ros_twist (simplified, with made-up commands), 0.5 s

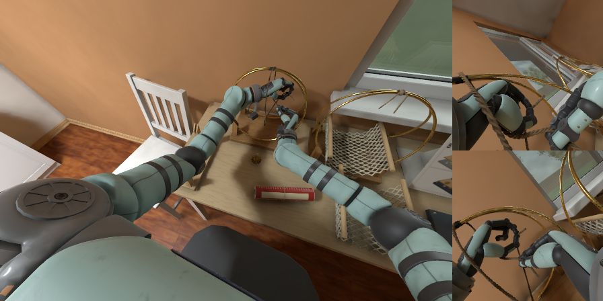R 639 57 932, 64 77 -1, 76 -64 9, 0, tips 12 37 105, 17 42 105, 4 39 106. L 683 36 974, 48 -72 -51, -30 41 -86, 0, tips 15 -33 91, 16 -43 92, 5 -38 53. Base. Head 24 49. Camera 132 32 1353, 50 27 -83, 40 -91 -5

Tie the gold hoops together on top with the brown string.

right_twist: {linear: {x: -0.070, y: -0.030, z: 0.014}, angular: {x: -0.31, y: -0.09, z: 0.03}}
right_gripper: {position: 0.000}
right_thumb: {thumb_x: 0.000, thumb_y: 0.000, thumb_z: 0.000}
right_index: {index_x: 0.000, index_y: 0.000, index_z: 0.000}
right_middle: {middle_x: 0.000, middle_y: 0.000, middle_z: 0.000}
left_twist: {linear: {x: 0.000, y: -0.001, z: 0.000}, angular: {x: 0.00, y: 0.00, z: 0.00}}
left_gripper: {position: 0.000}
left_thumb: {thumb_x: 0.000, thumb_y: 0.000, thumb_z: 0.000}
left_index: {index_x: 0.000, index_y: 0.000, index_z: 0.000}
left_middle: {middle_x: 0.000, middle_y: 0.000, middle_z: 0.000}
cmd_vel: {linear: {x: 0.000, y: 0.000}, angular: {z: 0.000}}
head: {pan: 0.00, tilt: 0.00}
